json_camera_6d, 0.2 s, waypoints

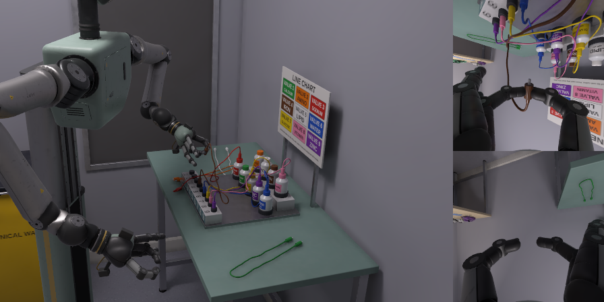R -169 292 1271, 87 44 24, -7 -38 92, 24, tips 0 -22 129, 23 99 132, 0 20 131, -23 102 129. L -77 6 1952, 77 60 -23, 49 -32 81, 6, tips 0 13 128, 23 -77 145, 0 -11 130, -23 -87 141. Base. Camera 993, 3 -92 -39
{"right": {"position": [-0.169, 0.292, 1.271], "rotation": [-0.497, 0.814, 0.300, -0.067, -0.381, 0.922], "gripper": 0.024, "thumb": [0.000, -0.022, 0.129], "index": [0.023, 0.099, 0.132], "middle": [0.000, 0.020, 0.131], "ring": [-0.023, 0.102, 0.129]}, "left": {"position": [-0.077, 0.006, 1.952], "rotation": [-0.413, 0.737, 0.535, 0.486, -0.319, 0.814], "gripper": 0.006, "thumb": [0.000, 0.013, 0.128], "index": [0.023, -0.077, 0.145], "middle": [0.000, -0.011, 0.130], "ring": [-0.023, -0.087, 0.141]}, "base": [0.000, 0.000, 0.000]}

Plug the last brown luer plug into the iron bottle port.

{"right": {"position": [-0.169, 0.292, 1.271], "rotation": [-0.497, 0.814, 0.300, -0.067, -0.381, 0.922], "gripper": 0.024, "thumb": [0.000, -0.021, 0.129], "index": [0.023, 0.103, 0.128], "middle": [0.000, 0.020, 0.131], "ring": [-0.023, 0.102, 0.130]}, "left": {"position": [-0.106, 0.033, 1.992], "rotation": [-0.406, 0.731, 0.548, 0.516, -0.311, 0.798], "gripper": 0.000, "thumb": [0.000, 0.000, 0.119], "index": [0.023, -0.077, 0.146], "middle": [0.000, 0.011, 0.115], "ring": [-0.023, -0.089, 0.141]}, "base": [0.000, 0.000, 0.000]}
